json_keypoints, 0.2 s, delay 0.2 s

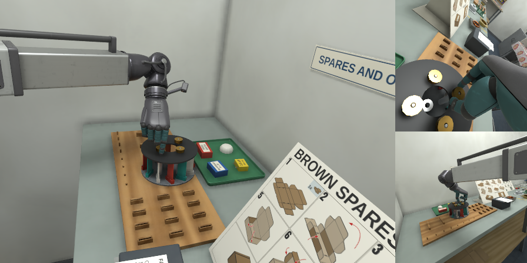R 711 -1 960, 0 0 -100, -36 -93 -1, 5, tips 17 30 122, 16 67 123, 7 33 71, -8 28 65, -17 31 56. Base. Camera 439 -605 1335, 49 76 -43, 86 -50 9
{"arm": {"points": [710.3, -1.9, 1080.2, 715.3, 10.3, 960.3, 706.4, -12.9, 960.1], "thumb": [16.9, 29.8, 121.6], "index": [15.6, 66.8, 122.7], "middle": [6.8, 32.5, 70.8], "ring": [-8.2, 28.3, 64.9], "little": [-17.2, 30.9, 56.5]}, "base": [0.0, 0.0, 0.000]}

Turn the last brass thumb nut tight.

{"arm": {"points": [709.7, -1.4, 1080.8, 702.4, 10.8, 960.8, 717.2, -12.9, 960.7], "thumb": [15.8, 26.8, 121.7], "index": [15.8, 69.7, 122.8], "middle": [6.7, 32.5, 71.1], "ring": [-8.2, 28.3, 65.5], "little": [-16.6, 31.0, 57.3]}, "base": [0.1, 0.1, 0.000]}
